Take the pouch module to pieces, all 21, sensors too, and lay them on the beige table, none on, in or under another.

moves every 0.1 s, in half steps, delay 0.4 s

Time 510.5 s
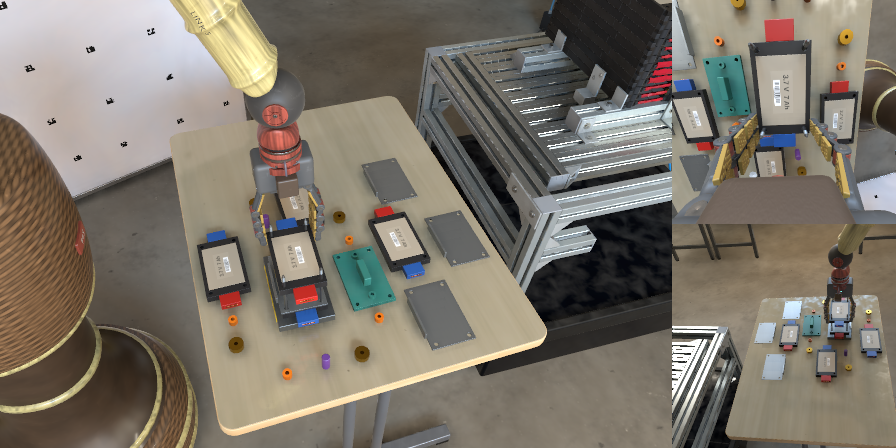C548 R481679410501600500403501475079e420523406

R522486594
R521496602500498500500
R521494602
R521494600502498498500
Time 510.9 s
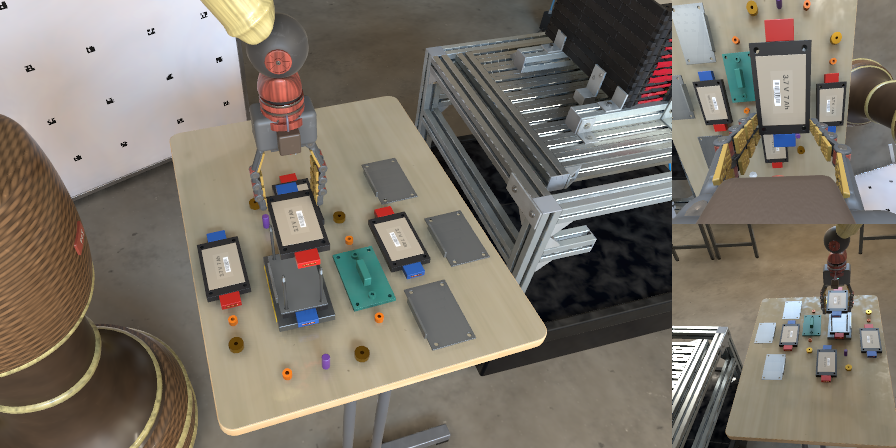C548 R484666419500600500403500475079e415517411

R521494598
R523498598502498498500
R522506596
R520524592502498500500
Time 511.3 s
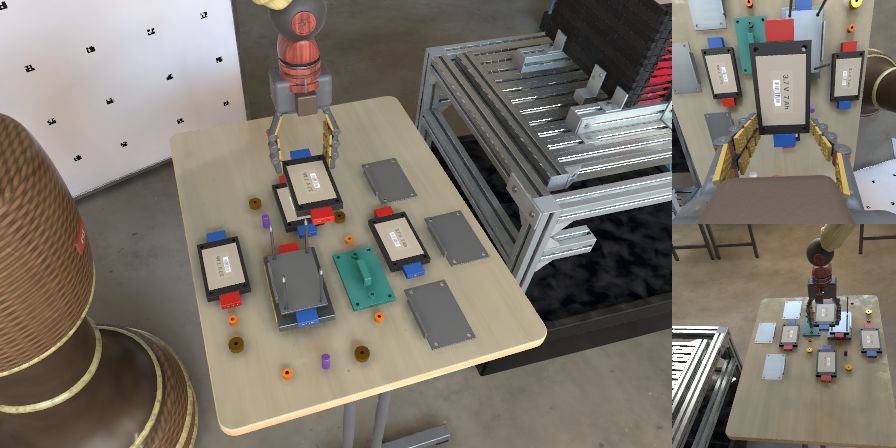C548 R489666442499600499404499473079e418521422

R519540586
R517558579
R516566571502498498500
R513572565
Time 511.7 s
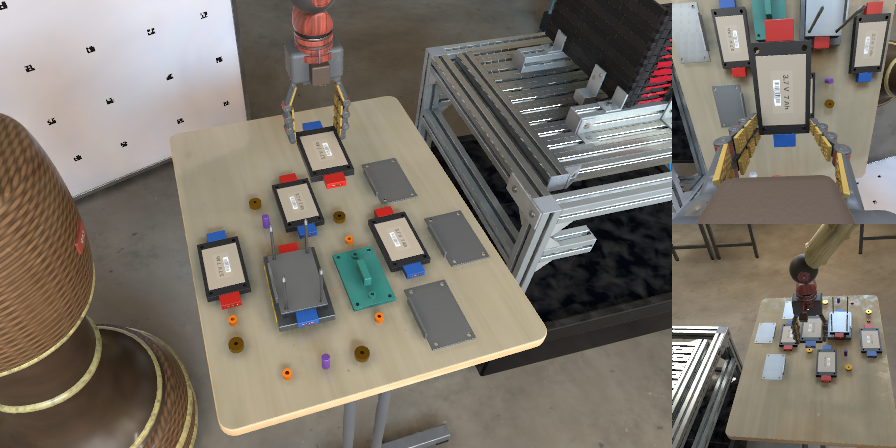C548 R494669463500600500404499472079e422528433

R512576557
R508580539
R506578521502498498500
R503566508
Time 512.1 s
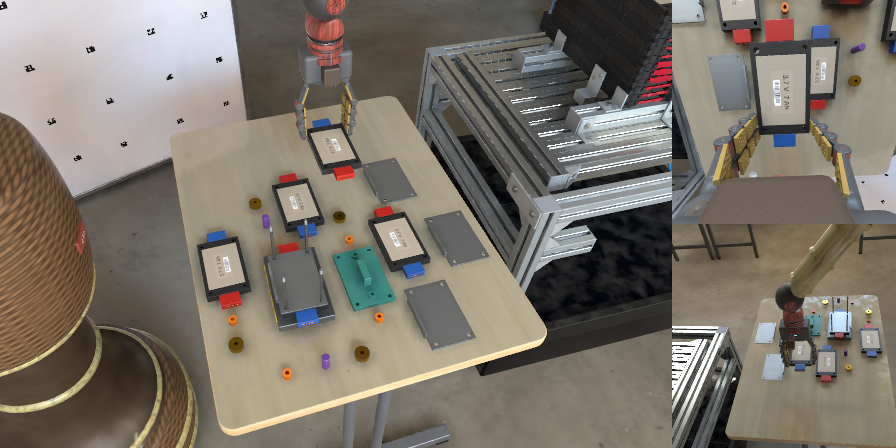C548 R498684480499600500404499471079e429542444

R500550500
R500532496
R497518494
hold
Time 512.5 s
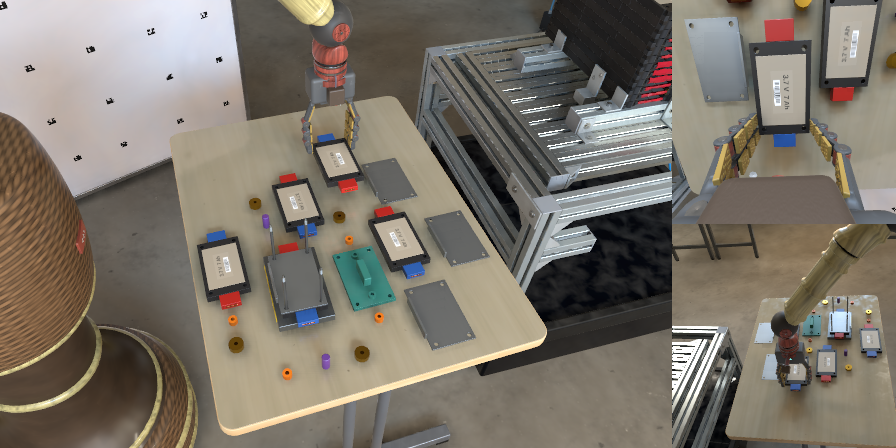C548 R500701487499600500405499470079e434557450

hold
R498498498
hold
R498500498500500500512
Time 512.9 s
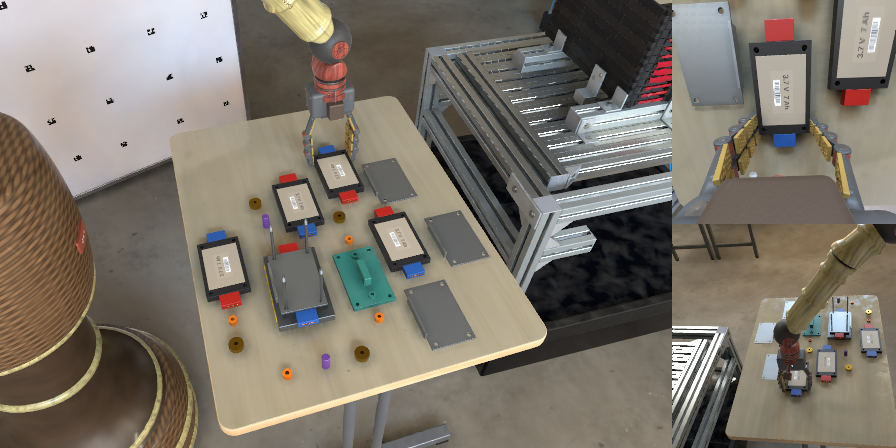C548 R500706486500600500405500470079e434561451

hold
hold
hold
hold
hold
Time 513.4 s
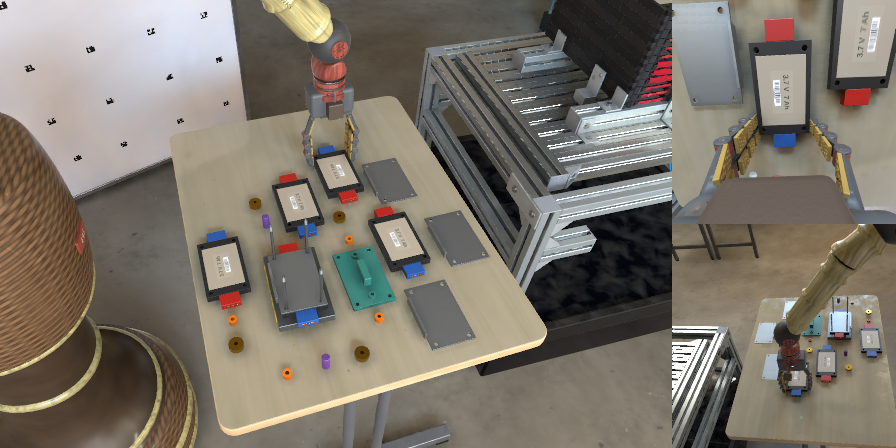C548 R500706486500600500405500470079e434561451

hold
hold
R500492496
R500472498
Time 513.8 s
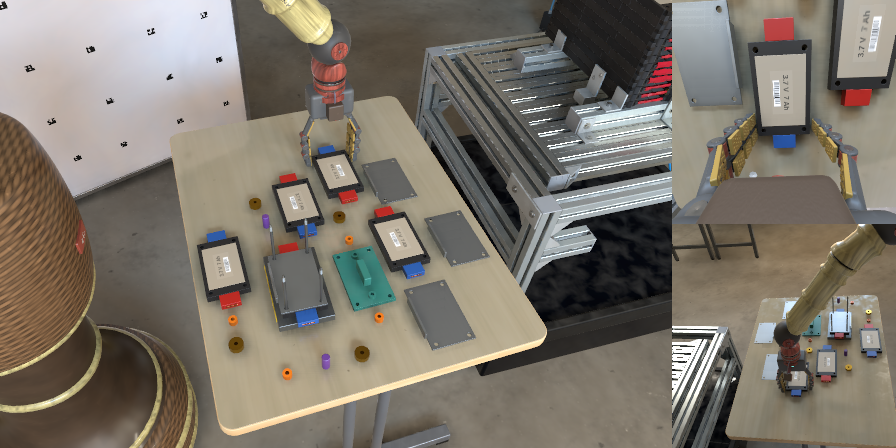C548 R500707486500600500405500470091e435561451

R498446496
R495418488
R491406475
R486416447500502502500
R477436420
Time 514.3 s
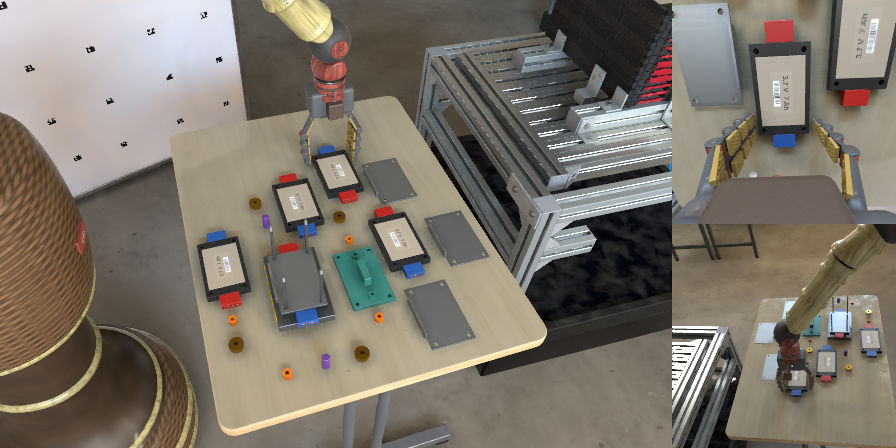C548 R500703486500600500405500470091e433557450

R474450404
R473452402
R473456400498502500500
R473456400
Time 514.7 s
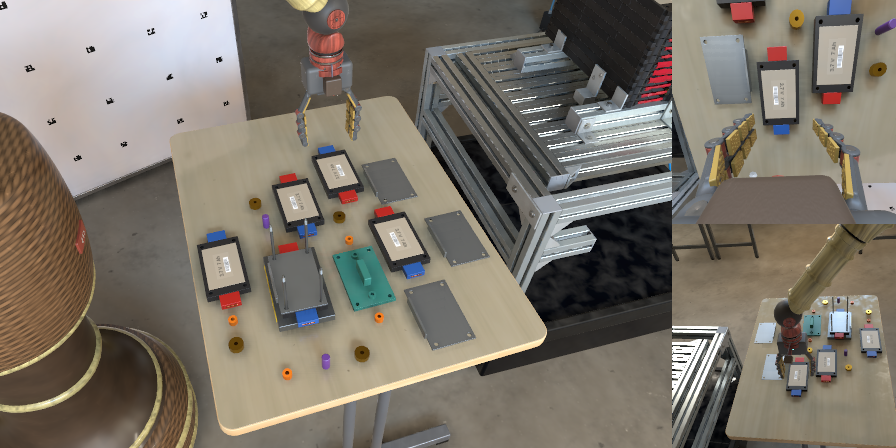C548 R497686478500600500404501471091e428541442

R471458401498502502500
R473460398
R472468394
R470478393498502500500
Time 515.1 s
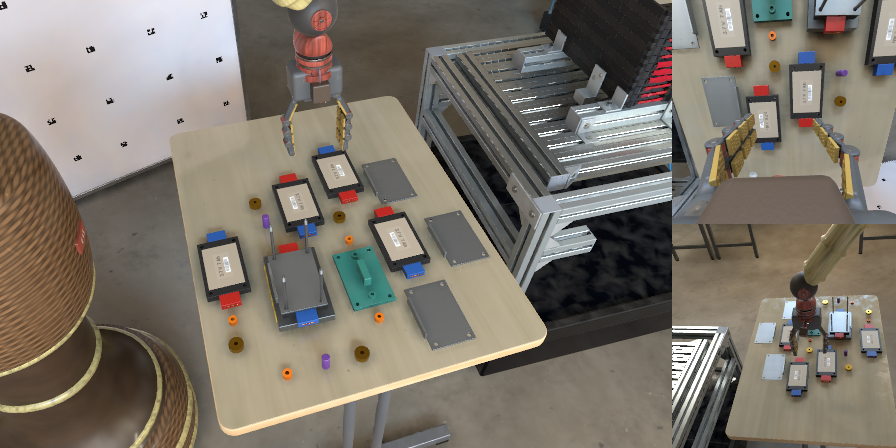C548 R492677457501600500404501472091e423528430

R470490393
R470498393
R470504393498502502500
R470504395
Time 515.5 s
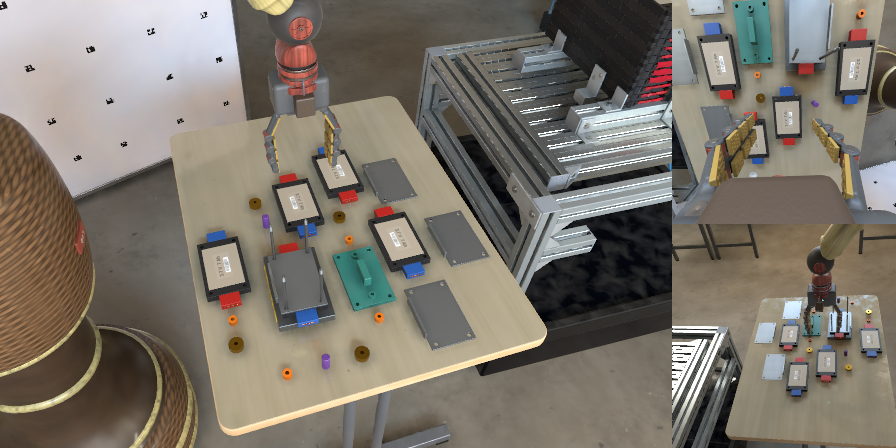C548 R486669436500600501404501473091e417520417

R473502402
R476502412
R480502430
R484500449498502500500
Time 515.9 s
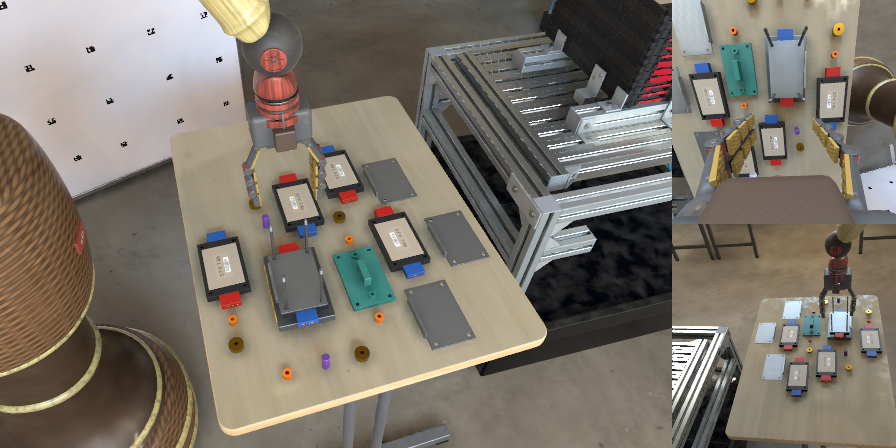C548 R479669413500600501403500474091e414517406

R493498475
hold
hold
R498496500
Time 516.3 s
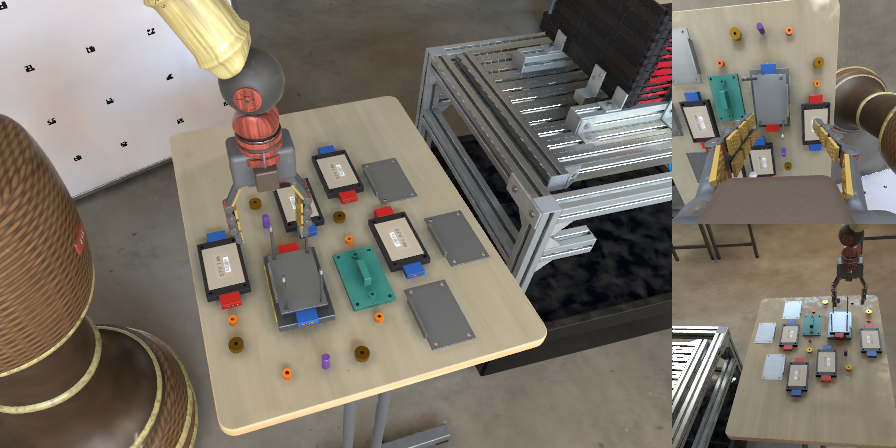C548 R474670396500600501403500474091e412516398

R498500498500500500460
R498518498500500500460
R498540500500500500460
R500566502
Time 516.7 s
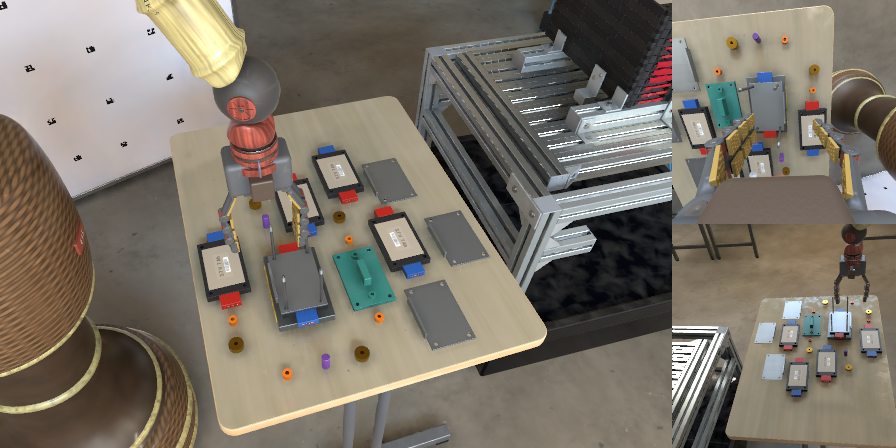C548 R474670394500600500403500475091e412516398

R498584500
R496584500500500498460
R498570500500500498460
R496548500500500498460
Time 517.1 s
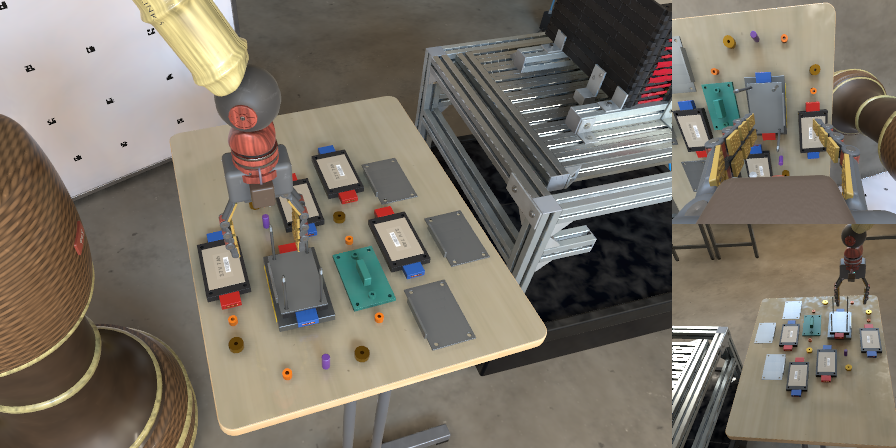C548 R474677394500600500403500475091e418521398

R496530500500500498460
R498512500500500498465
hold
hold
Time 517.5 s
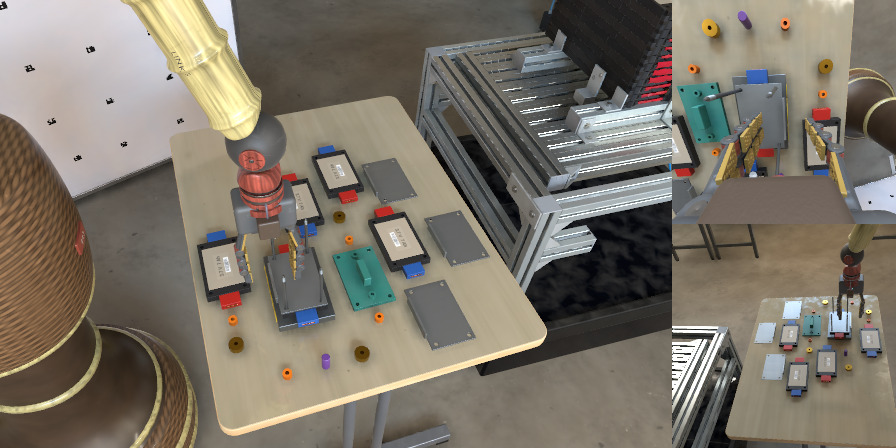C548 R474694394499600500403499475060e426532397

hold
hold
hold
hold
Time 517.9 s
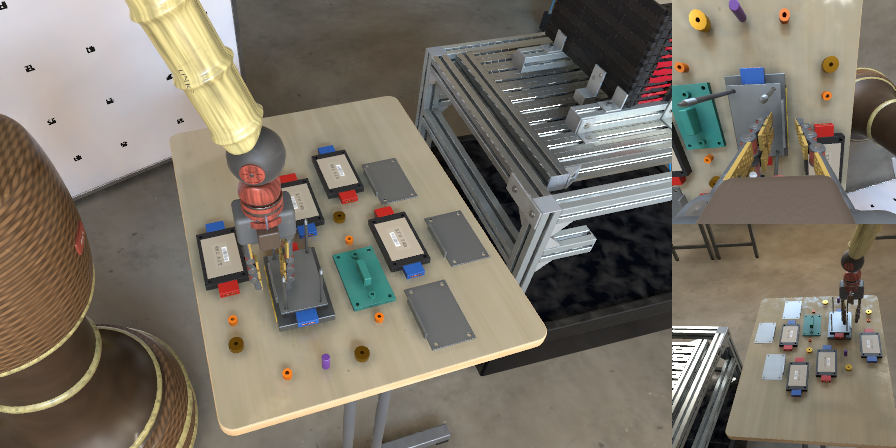C548 R474697394500600500403500475027e427534397

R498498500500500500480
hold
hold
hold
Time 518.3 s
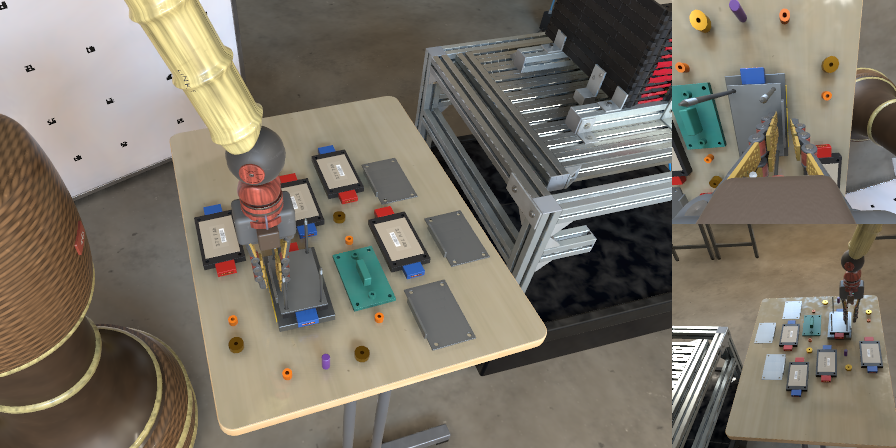C548 R474697394500600500403500475020e427534397

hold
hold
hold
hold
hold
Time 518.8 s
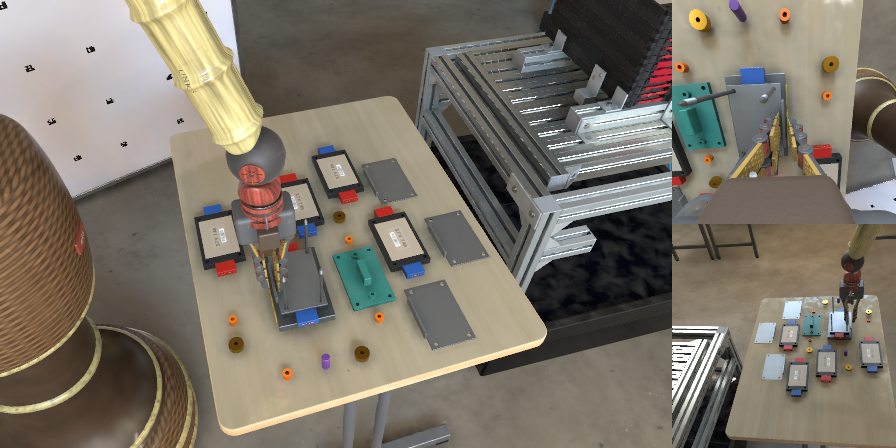C548 R474697394500600500403500475009e427534397

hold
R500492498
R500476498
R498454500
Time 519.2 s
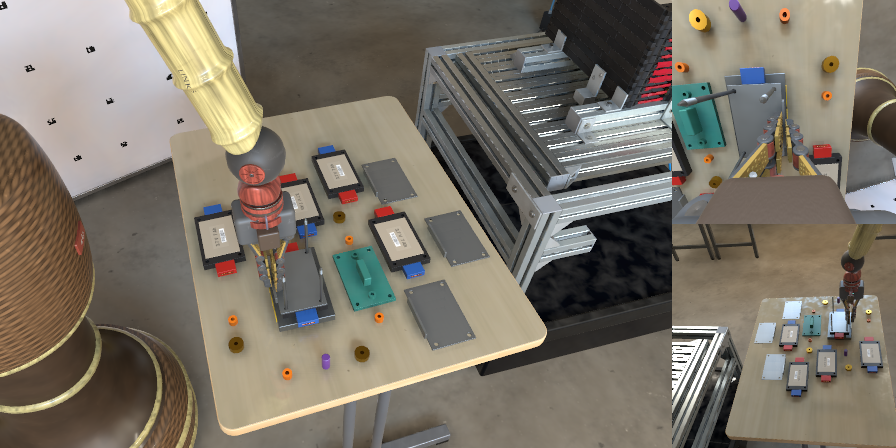C548 R474697394500600500403500475003e427534397

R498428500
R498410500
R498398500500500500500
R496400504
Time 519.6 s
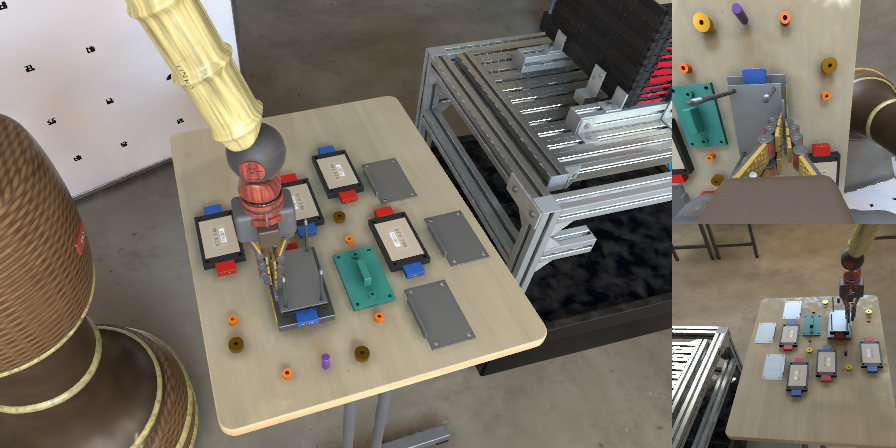C548 R474693394500600500403500475003e425530397

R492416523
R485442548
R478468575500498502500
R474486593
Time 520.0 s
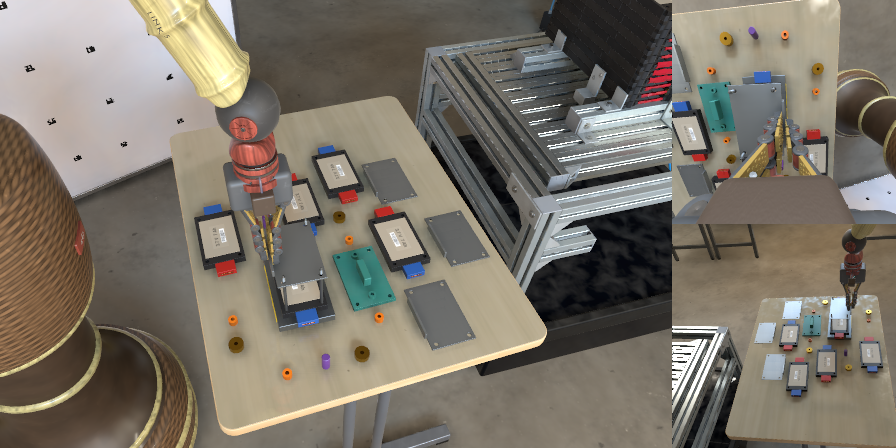C548 R474673395501600500403501475003e413517398

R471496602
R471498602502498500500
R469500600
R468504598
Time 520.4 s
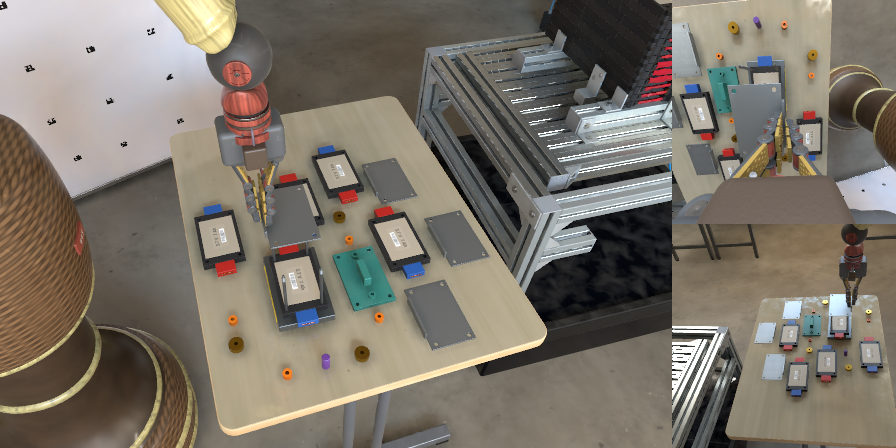C548 R470665409500600499403500474003e407511406

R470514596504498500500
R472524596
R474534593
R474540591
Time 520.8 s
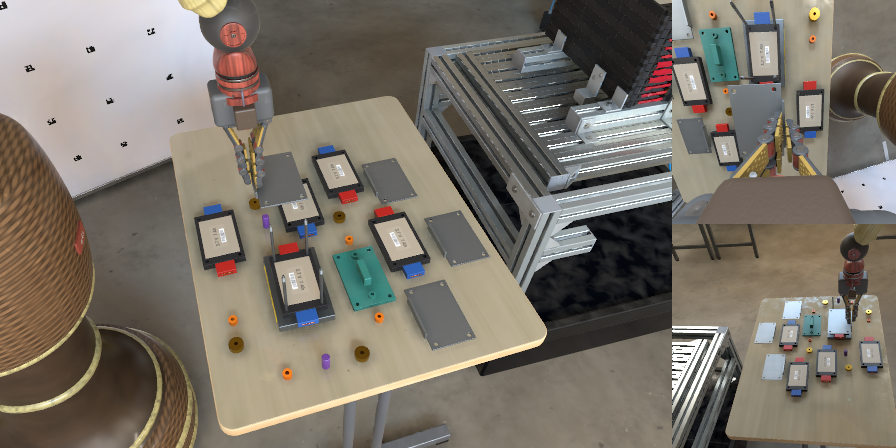C548 R464666431500600499404500473003e404511417

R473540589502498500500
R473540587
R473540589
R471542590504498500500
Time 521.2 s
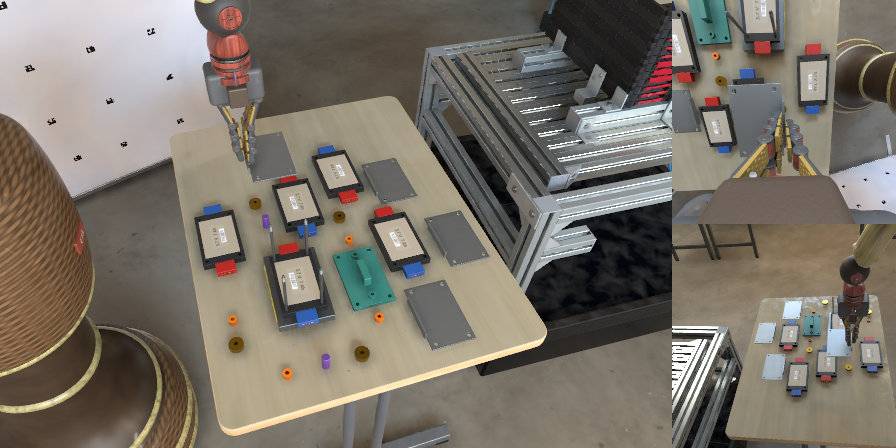C548 R459673452500600499404500473003e405516429

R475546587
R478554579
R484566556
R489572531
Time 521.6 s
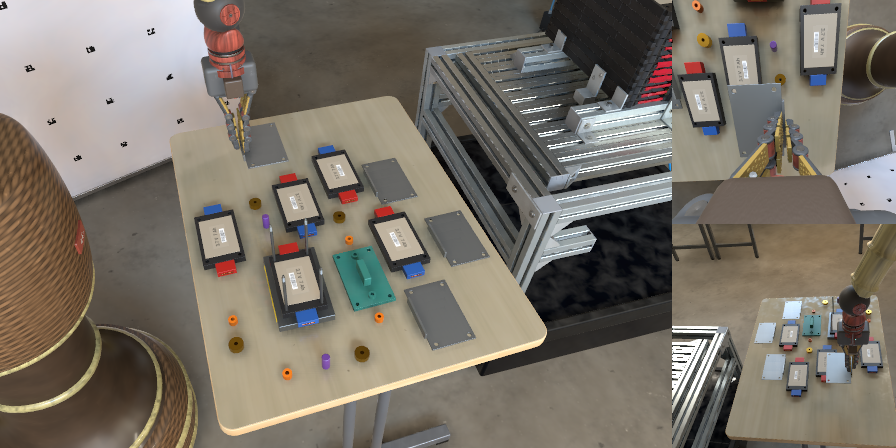C548 R453682472500600499404500471003e407523442

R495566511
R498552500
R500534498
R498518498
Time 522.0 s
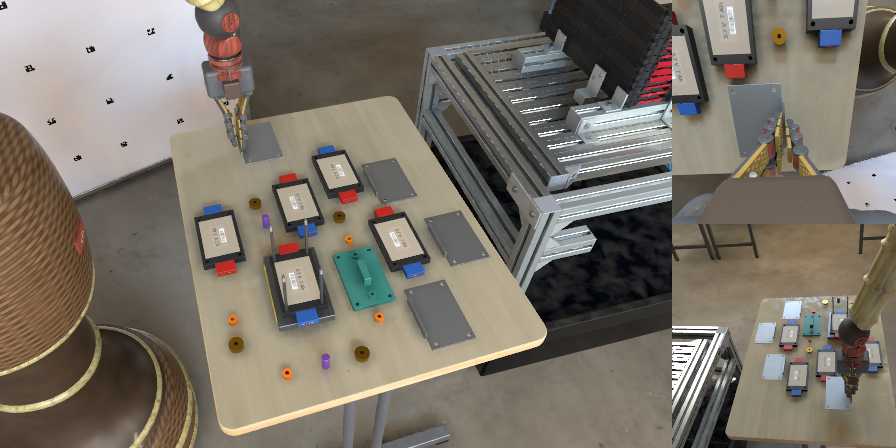C548 R450697485500600499404500471003e410535453

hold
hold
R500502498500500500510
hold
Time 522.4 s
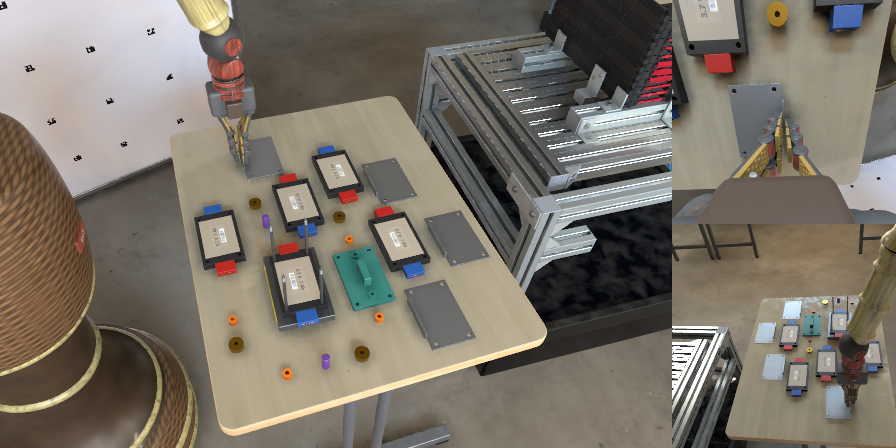C548 R450705485500600500404500471003e413541455

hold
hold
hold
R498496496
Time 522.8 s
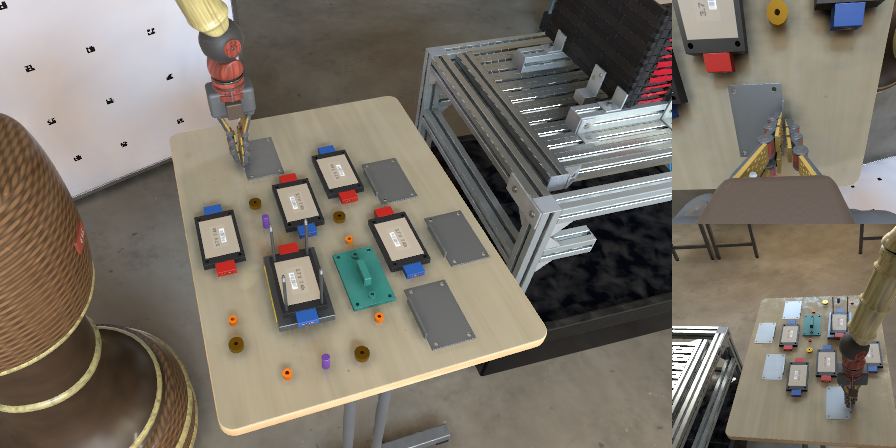C548 R449705485500600500404500471003e413542456

hold
hold
hold
hold
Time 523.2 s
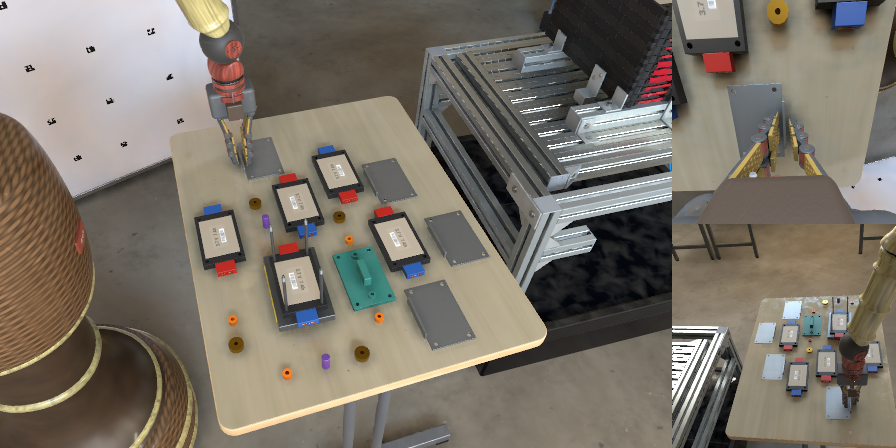C548 R450706485500600500404500471016e413542456

hold
hold
R500496498
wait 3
R500474498500500500540
R500448496500500500540
R503422490500500500540
R507412473500500500540
R520420447500500500540
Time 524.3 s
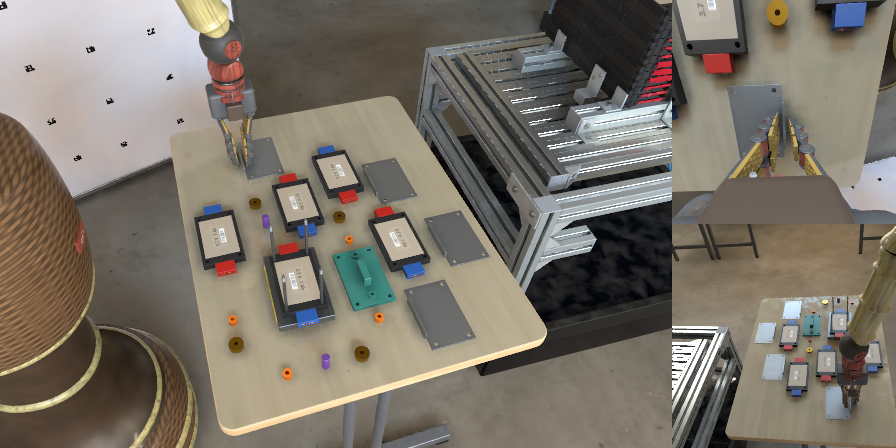C548 R450705485500600500404500471016e412541455

R530440420500500502540
R536454408498502502540
R538460403498502500540
R536462404498500500540
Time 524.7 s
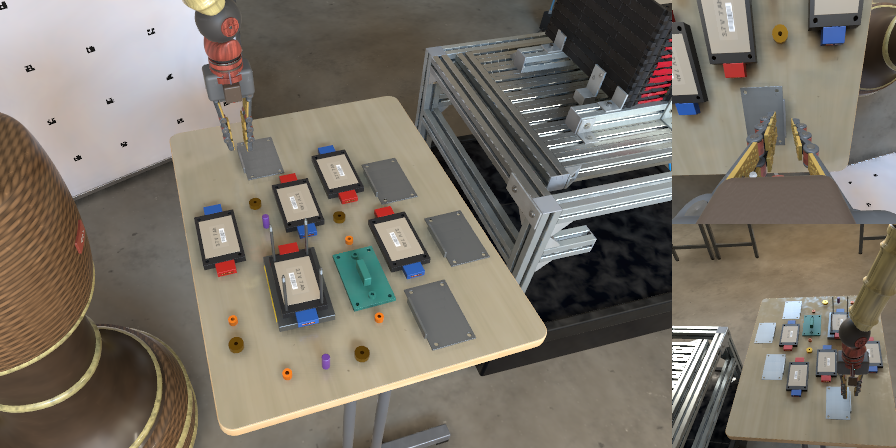C548 R451689482501600500404501471032e408528447

R536460404498500500535
R538460403498502500500
R538462401
R538466401498502500500
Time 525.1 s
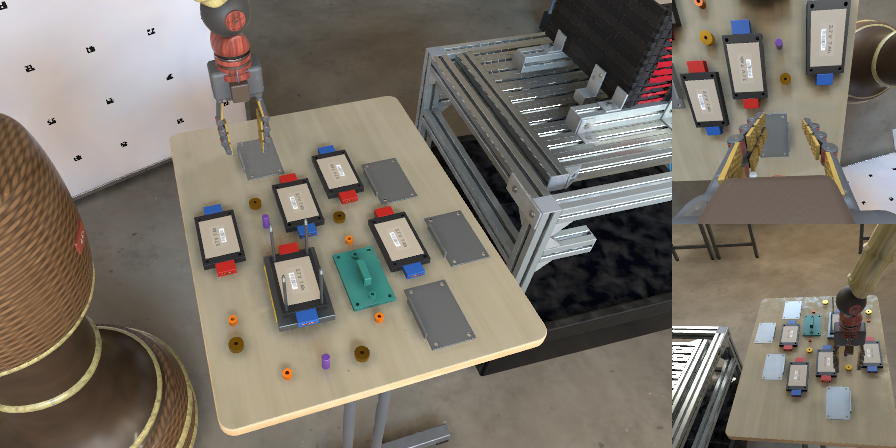C548 R459680462500600501404500472067e409521433

R537470399
R539482399
R539492397498502498500
R539500397
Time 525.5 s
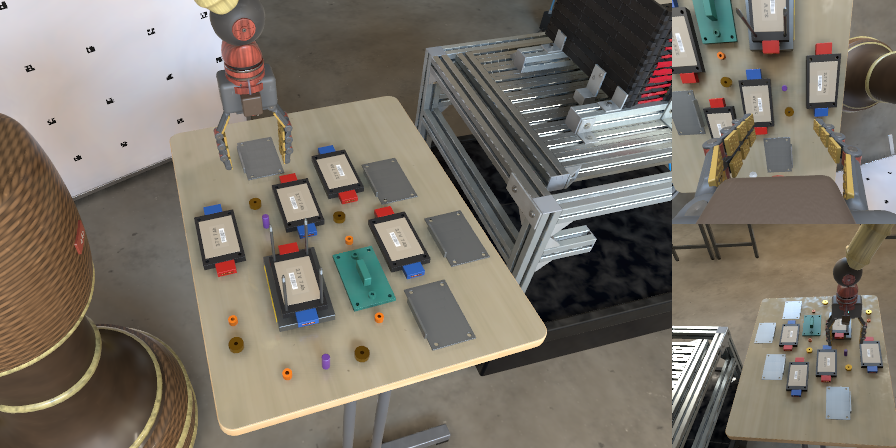C548 R467672442500600501404500472098e410516421

R539502399
R534502406
R531502418498502500500
R525500435
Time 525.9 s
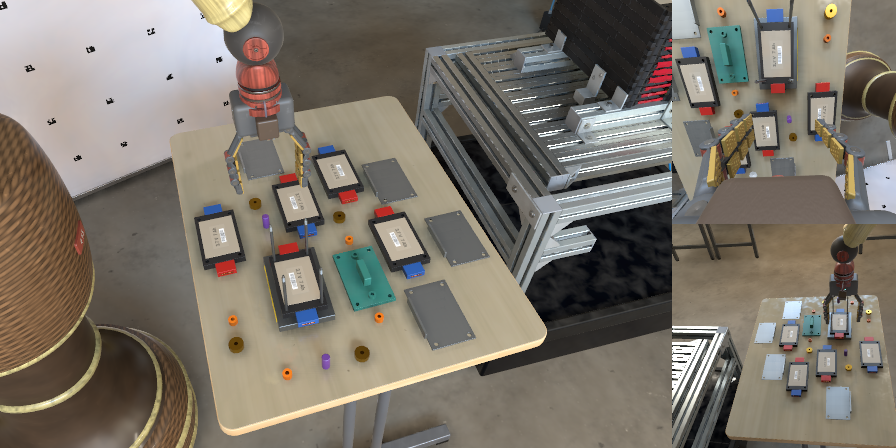C548 R476669420500600501404500474098e413516409

R517500452
R507500475
hold
R498498500
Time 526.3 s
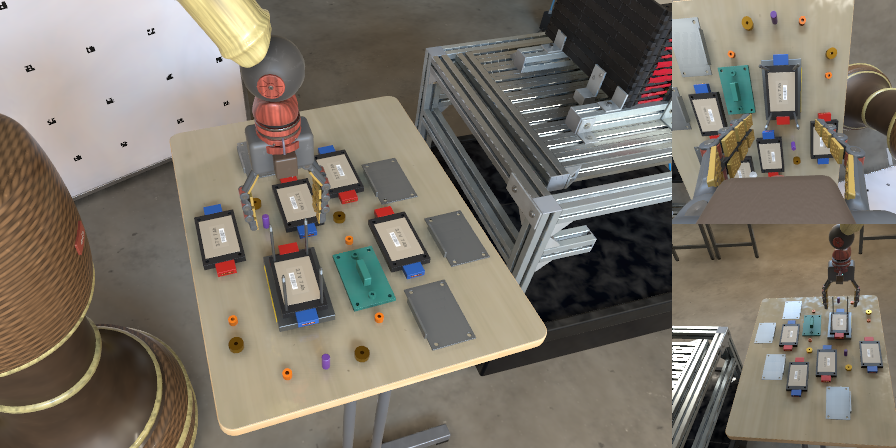C548 R483670402500600501403500475098e417519401

hold
hold
hold
hold
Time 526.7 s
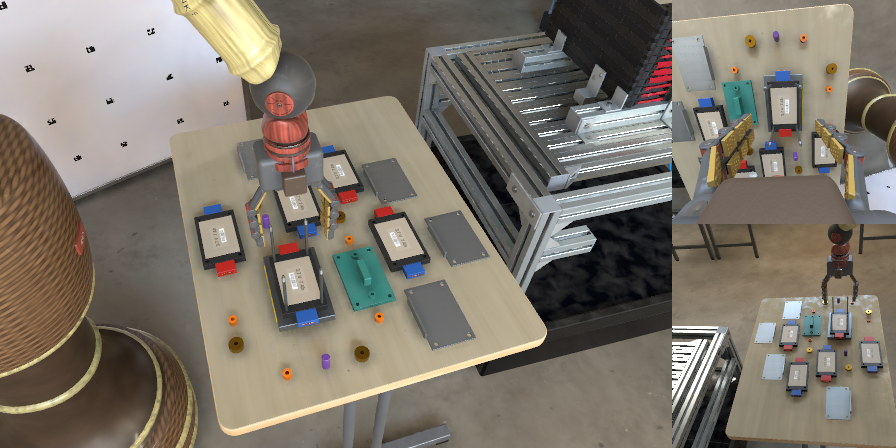C548 R485670397500600501403500475098e418519399

R498498500
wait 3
R498514500
R498534500
R498558500
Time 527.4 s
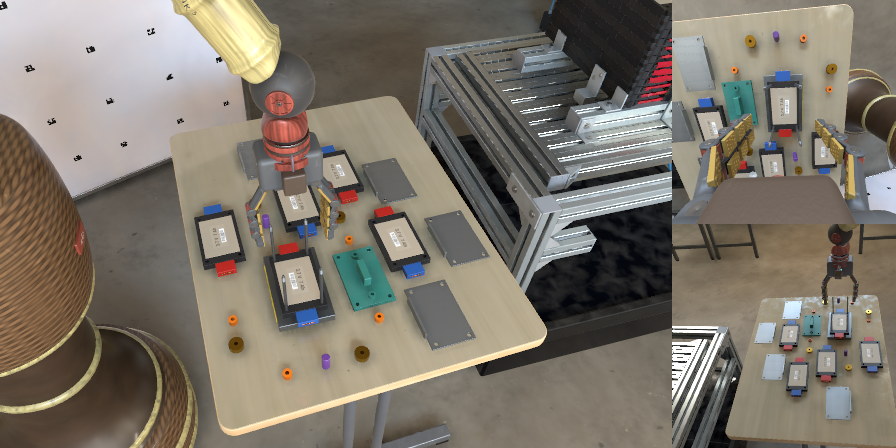C548 R485670397500600500403500475098e418519399

R500572500
R498582500
R498580498
R496568498
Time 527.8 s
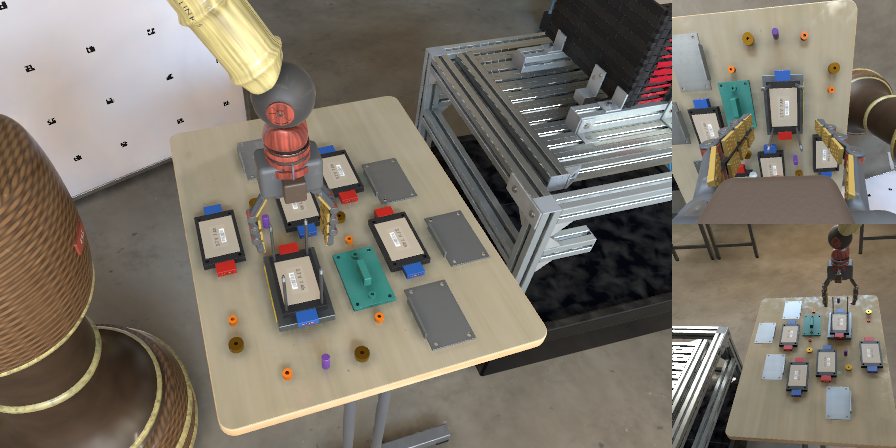C548 R485678397500600500403500475098e422524399

R496554500
R498538500
R498524500
hold
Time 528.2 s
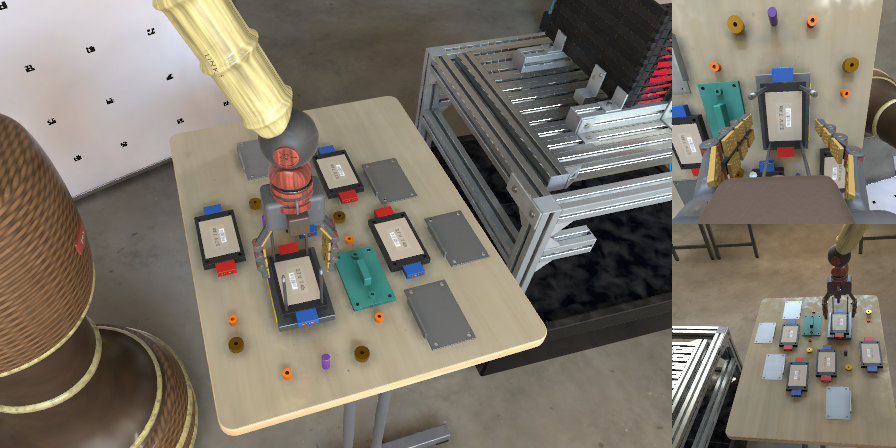C548 R485695397499600500403499475098e430536399

R498500500
hold
hold
R498496500500500500471
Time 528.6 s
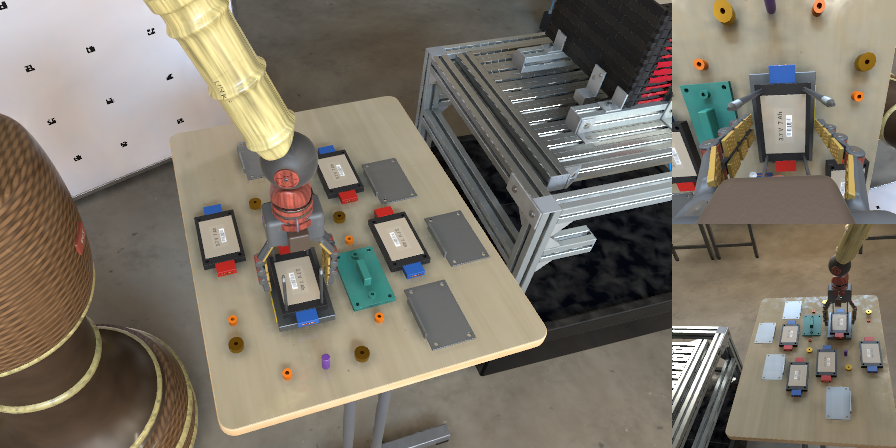C548 R485702397500600500403500475098e433541399

hold
hold
hold
hold
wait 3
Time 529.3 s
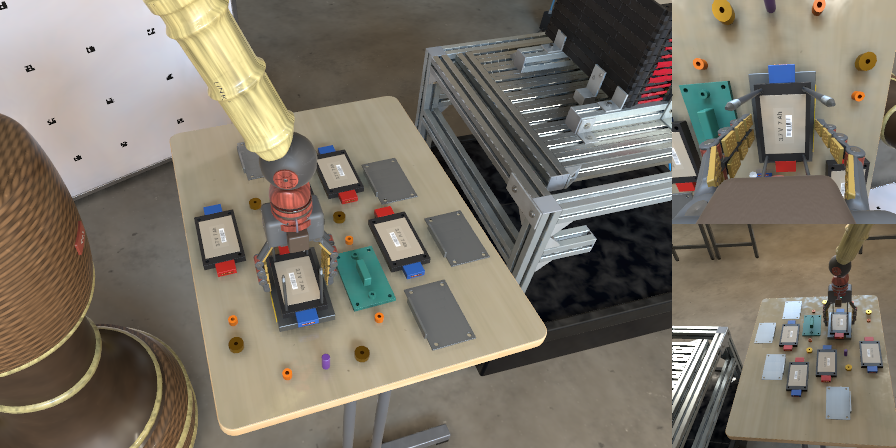C548 R485702397500600500403500475096e433541399

hold
hold
hold
hold
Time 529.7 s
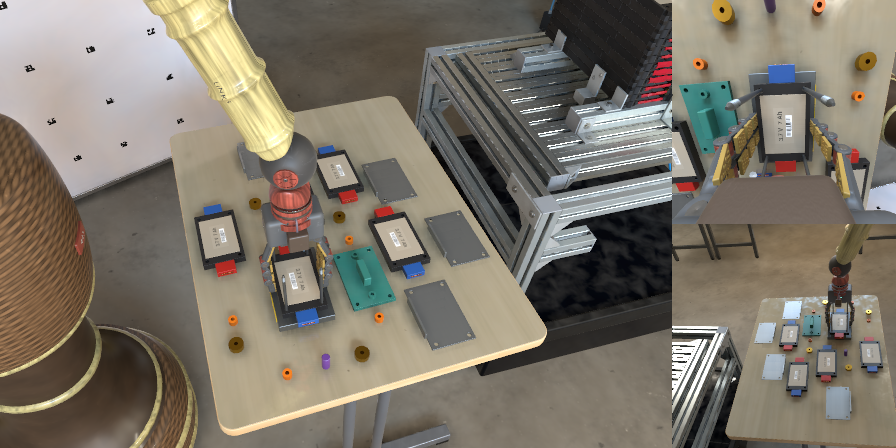C548 R485702397500600500403500475080e433540399

R498494498
R498474498
R500448500
R500416500
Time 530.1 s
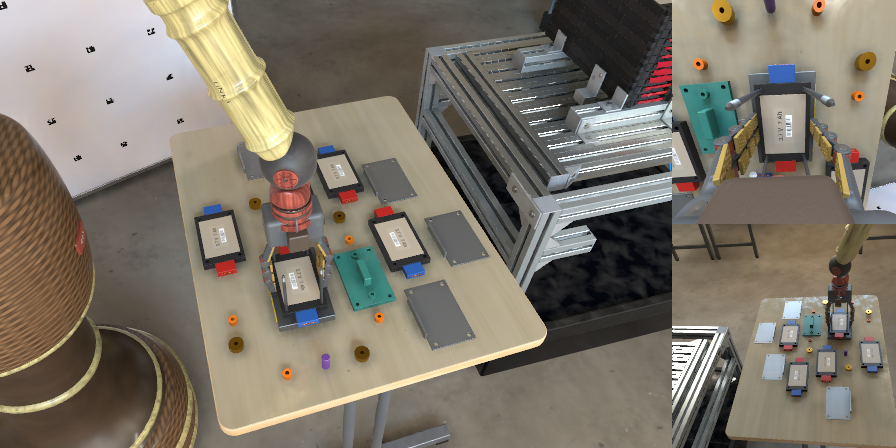C548 R485702397500600500403500475079e433540399

R498394500
R496384500
R496388504
R486410522
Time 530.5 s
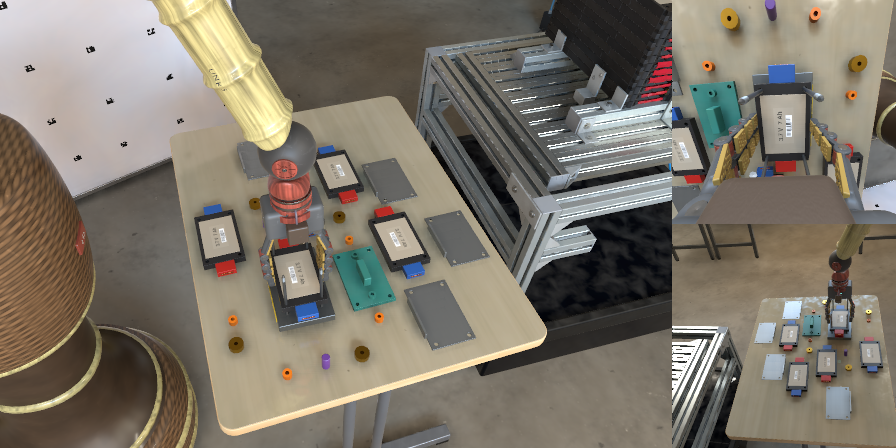C548 R485692397500600500403500475079e428533399

R470438541
R455468565
R446486580500498500500
R441494587
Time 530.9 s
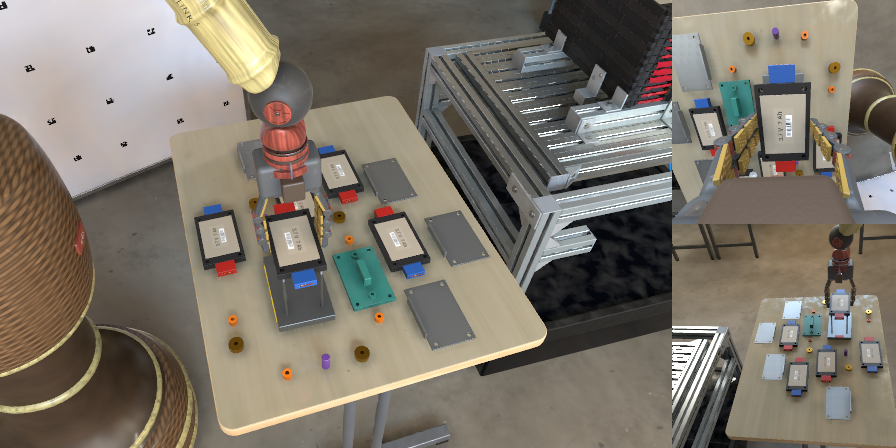C548 R484670399500600500403501475079e417518400

R441496587
R441496587
R441498585502498502500
R443502585
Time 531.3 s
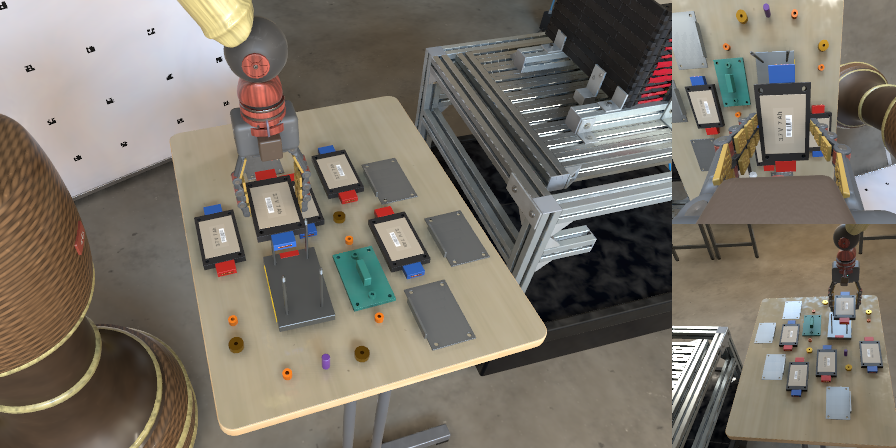C548 R473666415501600499403500474079e409513409

R441510585
R445522582502498500500
R446534578
R448544576502498502500
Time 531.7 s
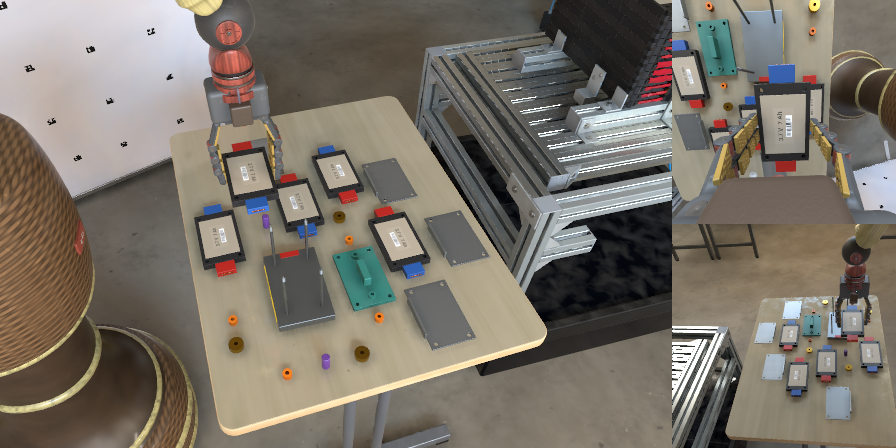C548 R461667434500600499404500473079e403511418

R448546574
R448548574
R450548574
R451554570504498500500
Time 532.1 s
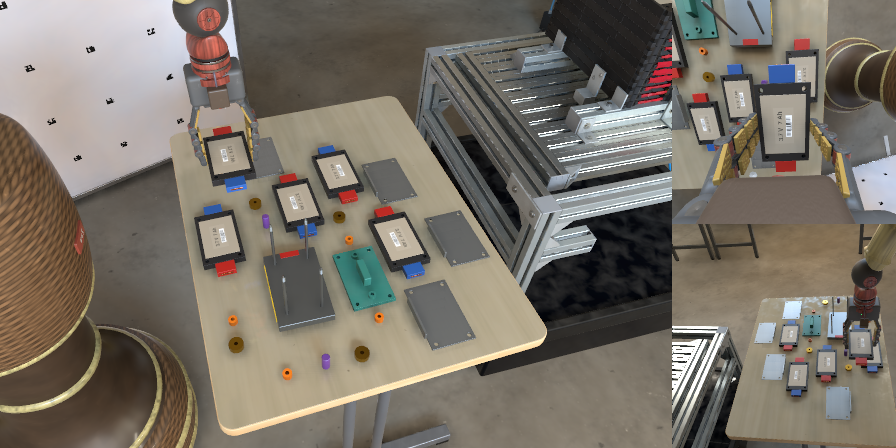C548 R449674452500600499404500472079e401514429

R455560563
R467568546
R481574526
R493566509
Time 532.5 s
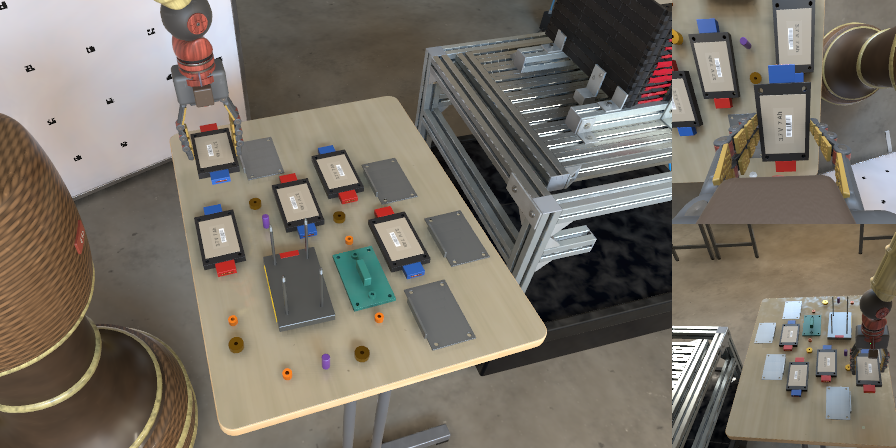C548 R439686468500600499404500471079e401522442

R500550500502500500500
R500532498
R498518496
R500504498
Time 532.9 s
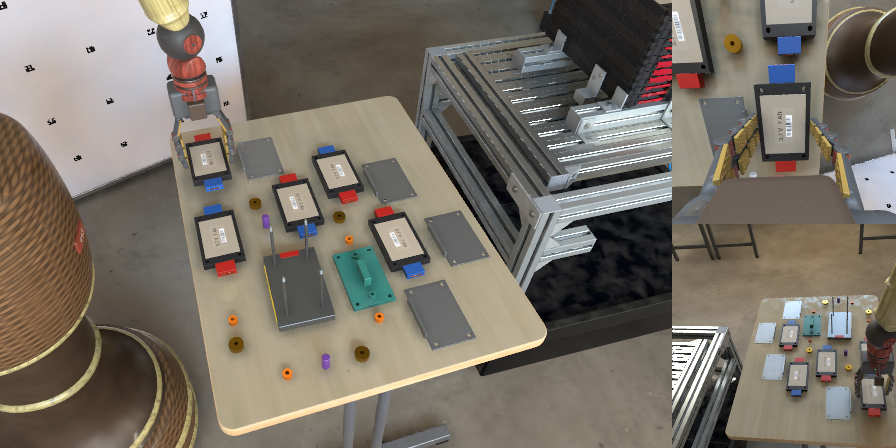C548 R434701475500600499404500471079e405533452

R500502498
hold
hold
R500496498
